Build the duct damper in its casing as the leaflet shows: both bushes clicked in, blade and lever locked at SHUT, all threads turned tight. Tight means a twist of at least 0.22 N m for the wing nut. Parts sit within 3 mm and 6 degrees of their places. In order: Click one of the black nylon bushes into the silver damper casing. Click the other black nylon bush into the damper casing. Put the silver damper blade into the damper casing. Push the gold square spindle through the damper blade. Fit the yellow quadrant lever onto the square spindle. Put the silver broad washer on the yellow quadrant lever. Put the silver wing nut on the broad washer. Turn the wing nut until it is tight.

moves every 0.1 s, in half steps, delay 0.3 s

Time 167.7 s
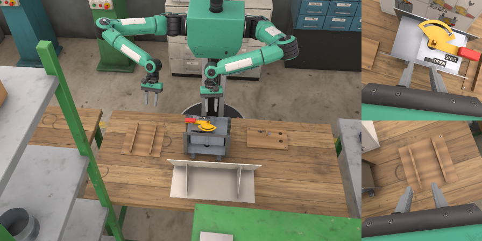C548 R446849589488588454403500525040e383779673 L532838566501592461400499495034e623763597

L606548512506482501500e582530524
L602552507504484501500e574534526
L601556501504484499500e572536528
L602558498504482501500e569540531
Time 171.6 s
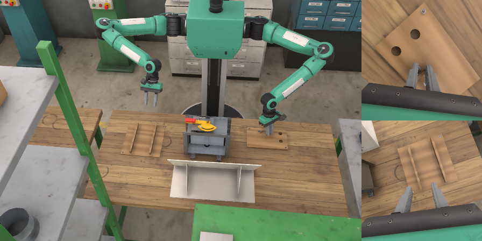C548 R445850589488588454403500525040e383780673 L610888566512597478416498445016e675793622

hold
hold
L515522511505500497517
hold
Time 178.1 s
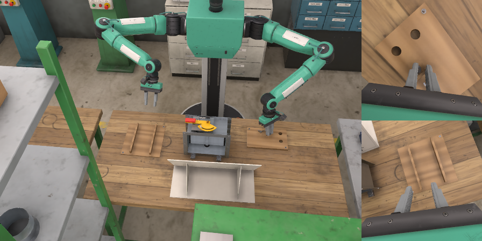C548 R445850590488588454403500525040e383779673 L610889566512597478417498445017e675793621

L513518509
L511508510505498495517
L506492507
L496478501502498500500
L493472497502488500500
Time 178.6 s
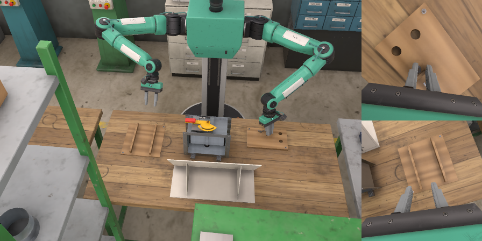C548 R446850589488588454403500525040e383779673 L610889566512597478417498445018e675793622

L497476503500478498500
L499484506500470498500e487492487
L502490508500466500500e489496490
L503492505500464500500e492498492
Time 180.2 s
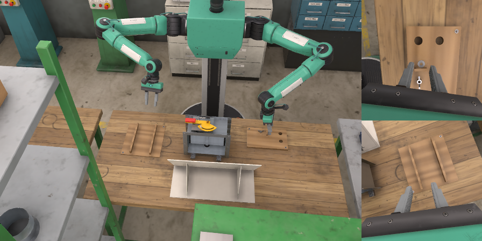C548 R446849589488588454403499525040e383779673 L611881569523597493472500404034e671791618

L506518501
L508528498e492506492
L508532498500502500500
L504532501
L502528501
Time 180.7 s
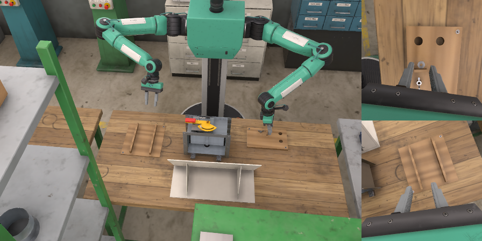C548 R446849589488588454403499525040e383779673 L612883569523597493472500404034e671792617

L502522501
L500516502
hold
L499504502500500500482
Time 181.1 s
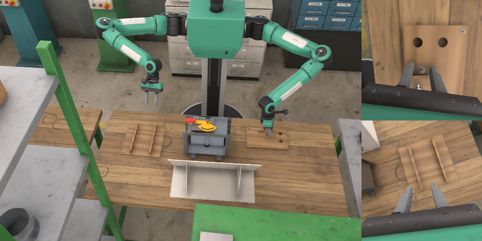C548 R446849589488588454403499525040e383779673 L613890568523597493471500404034e670795616

hold
hold
hold
hold
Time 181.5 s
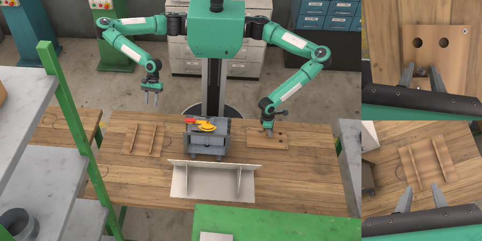C548 R446849589488588454403499525040e383779673 L613891568523597493472500404021e670795616

hold
L499486502502500500490
L494468501
L474446494500504500500
L448436488499510502500
L427436480500514500500e454468464
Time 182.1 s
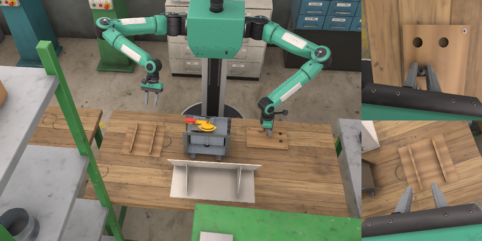C548 R446849589488588454403499525040e383779673 L613888568524597494472501404018e670794616

L416442477500514500500
L409442472500516500500
L409442472500516500500
L410442476500518500500
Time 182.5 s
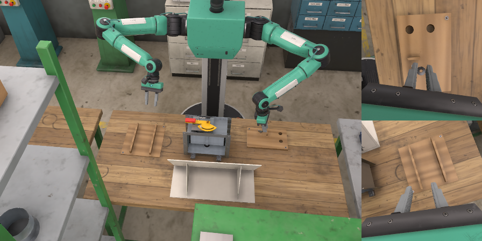C548 R446850589488588454403499525040e383780673 L598876564523597491463500407018e662788610

L412438476500518500500
L412434476498518500500e431470467
L415432479498516500500e430466472
L417430479500516500500e430468475
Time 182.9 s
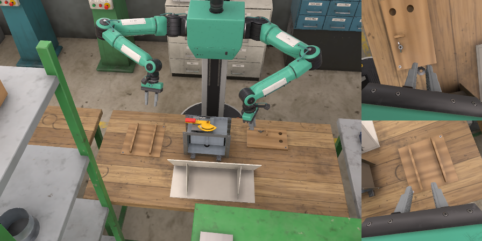C548 R446849589488588454403499525040e383780673 L579863558522597489452501412018e648783602

L417432479500518500500e427472478
L417432479500518500500
L413436480500516502500
L409444480500516502500
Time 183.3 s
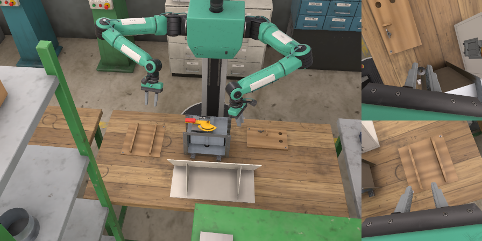C548 R446849589488588454403499525040e383779673 L561849553520597486441501419018e633776597

L405452481498516500500
L401462482498518500500
L398474485498518500500
L404488486498516500500
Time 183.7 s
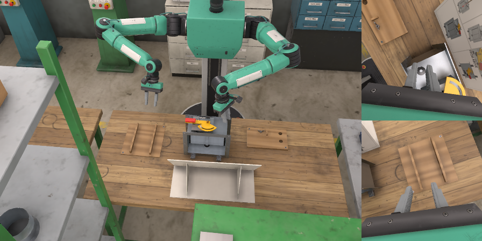C548 R446849589488588454403499525040e383779673 L541837548518597484432501427018e616772593

L415496487498516500500
L432504491499518502500
L450510496499518502500
L470512497500514500500
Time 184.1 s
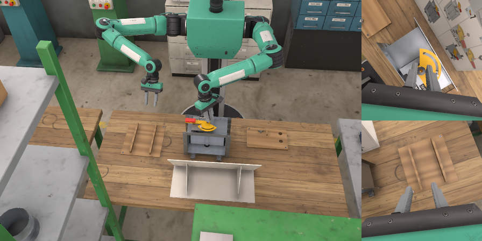C548 R446850589488588454403500525040e383779673 L520833545516597482423501436018e596772592

L485508499500510500500
L496504501
hold
hold
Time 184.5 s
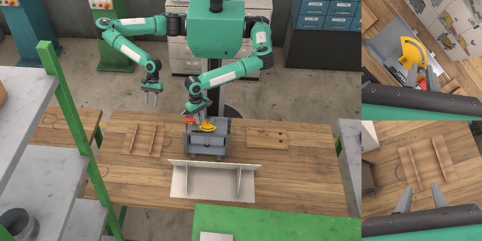C548 R446849589488588454403500525040e383779673 L512836544514597480417501444018e589775592

hold
hold
L505498503
hold
L505498503
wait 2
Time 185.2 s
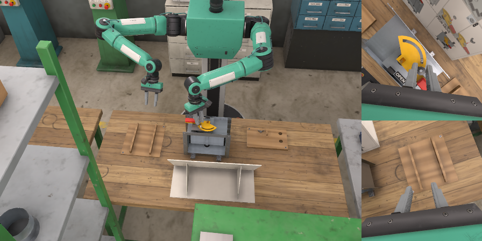C548 R446849589488588454403500525040e383779673 L512836544514597480417500445018e589775592

L507498496
L510500489
L511504485
L511506485
L508508492
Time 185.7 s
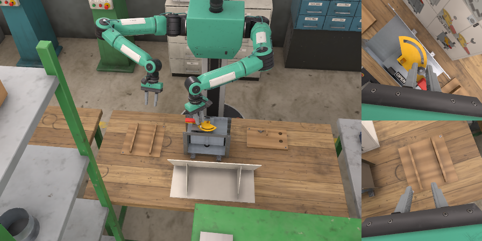C548 R446849589488588454403500525040e383779673 L512836543514597480417500445018e590775592

L506508499
L502506501
L502502501
hold
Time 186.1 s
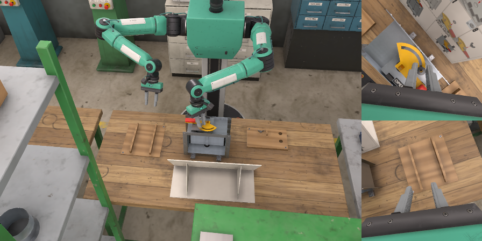C548 R446849589488588454403500525040e383779673 L514838540514597480417501445018e590776592

hold
L503502503
L503506503
L503510503
L502510501
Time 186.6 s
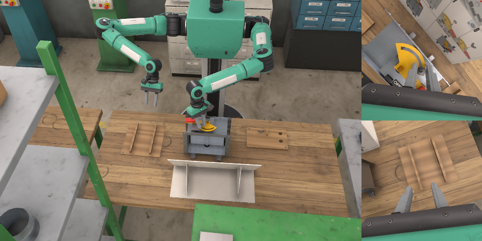C548 R446849589488588454403500525040e383779673 L514839540514597480417500445018e590777592

L502506501
L503502503500500500510
hold
hold
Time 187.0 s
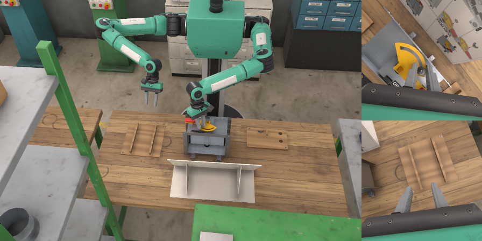C548 R446849589488588454403500525040e383779673 L514841540514597480417500445018e590778591

hold
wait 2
L503484505
L509468512
L535462518500494502500
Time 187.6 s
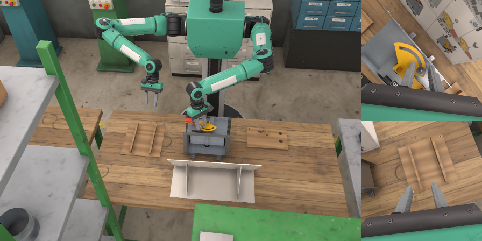C548 R446849589488588454403500525040e383779673 L514841540514597480417501445028e590778591

L565472524501488504500
L592488523503482505500e587484502
L604502525503478505500
L605514526503476505500
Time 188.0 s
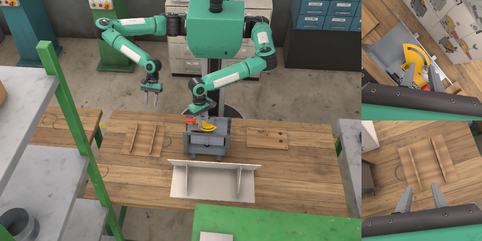C548 R446849589488588454403500525040e383779673 L520835543513597481419500441028e598774592

L603520527505476505500
L601526527505476505500
L601534527503476505500
L598544530503476505500
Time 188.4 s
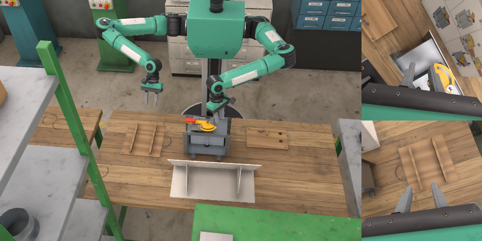C548 R446849589488588454403500525040e383779673 L542838548512598485430498429028e620773594

L592552534506476507500
L584560535506476507500
L579564537503476505500e570530528
L577568537503476505500e565530530
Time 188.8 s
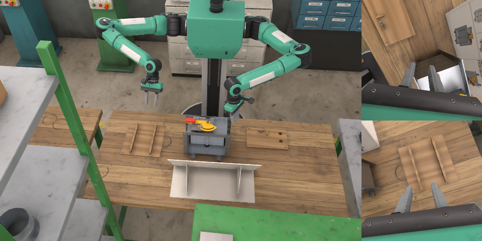C548 R446849589488588454403500525040e383779673 L562847555510599490444497417028e640778599

L575566538503476505500
L578566541503476505500
L577560539503476505500
L574554536505476505500
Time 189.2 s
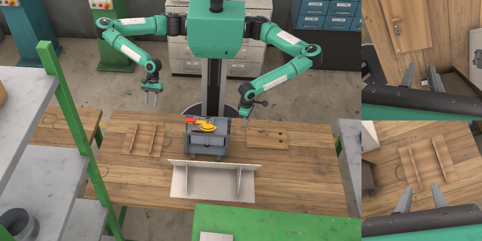C548 R446849589488588454403500525040e383779673 L578861562507600494460497409028e655785606

L567548531503476505500
L549542525504478507500
L533534519503478505500
L519526510503480503500
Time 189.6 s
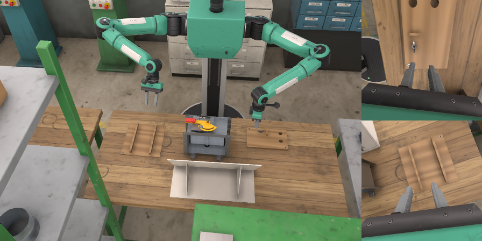C548 R446849589488588454403500525040e383779673 L594873569504600498477498403028e669791615

L507516504501486504500
L503508503
L500502502500498500500
L500498502
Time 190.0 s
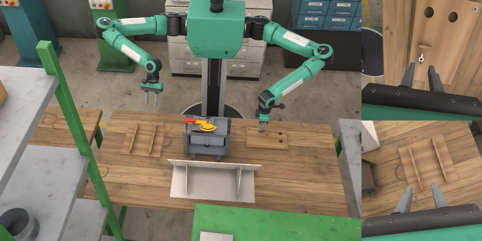C548 R446849589488588454403499525040e383779673 L599880572500600500490500400028e673795619

hold
hold
hold
L499498502
L498498500
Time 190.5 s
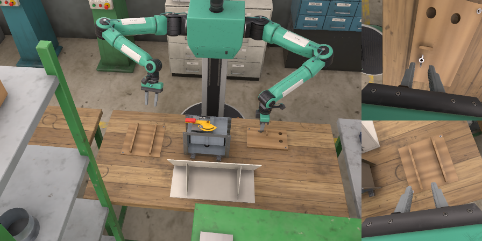C548 R446849589488588454403499525040e383779673 L599880572500600500491500400028e673795619

Le495496495
hold
hold
hold
L500506502
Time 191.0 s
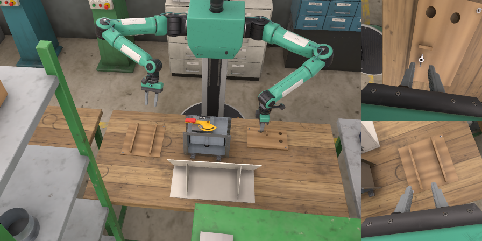C548 R446850589488588454403499525040e383780673 L598880572500600500491500400028e672794619

L501516504
L501528504500502500500
L503534503
L503532503
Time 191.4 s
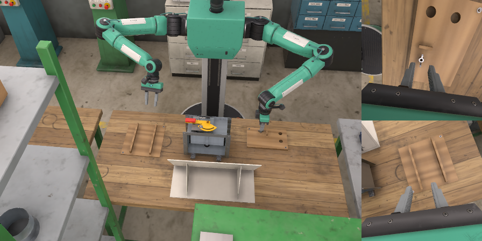C548 R446849589488588454403499525040e383780673 L598882572500600500491500400028e672795619

L501526504
L499518502
L500512502
L500506502
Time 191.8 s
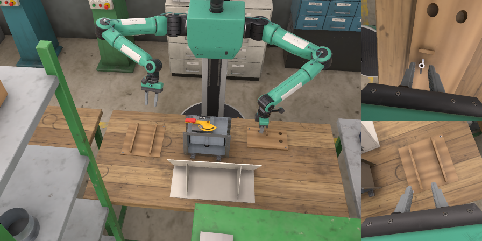C548 R446849589488588454403499525040e383780673 L599888572500600500490500400028e671798618

hold
hold
L500498502500500500472
hold
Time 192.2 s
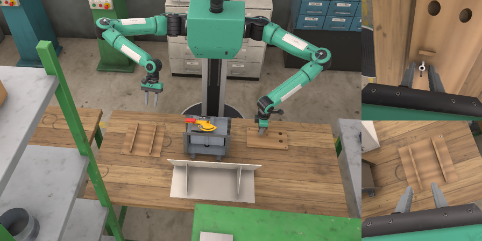C548 R446849589488588454403499525040e383780673 L599890572500600500490500400028e671799618

hold
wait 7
L498480500
L494460499e499480496
L478444493500502500500e487472487
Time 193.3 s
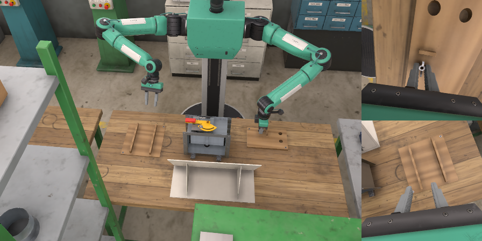C548 R446849589488588454403499525040e383780673 L599890572500600500490500400013e671799618

L457436483
L434436474500504500500
L420436468500506500500
L415436463
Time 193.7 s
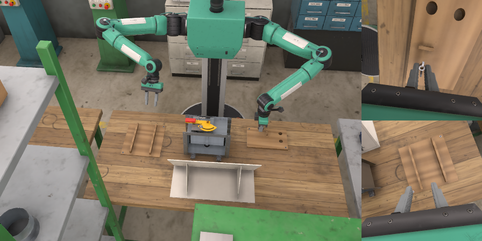C548 R446849589488588454403499525040e383779673 L595882571500600500489500401013e669794615

L417436462500504500500e427472452
L419434462500506500500e426470456
L421432461498506500500e425472460
L425428460498504500500e426474464
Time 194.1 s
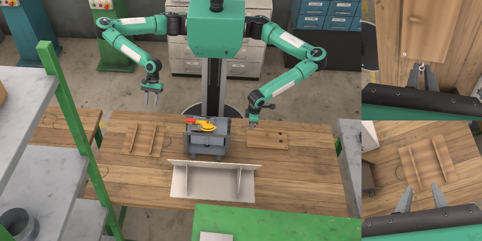C548 R446849589488588454403499525040e383779673 L579868563500600500487500401013e655789605

L424426458498504500500e425474469
L425428460500504502500e419474470
L422434465500506500500e416474475
L415436469498506500500
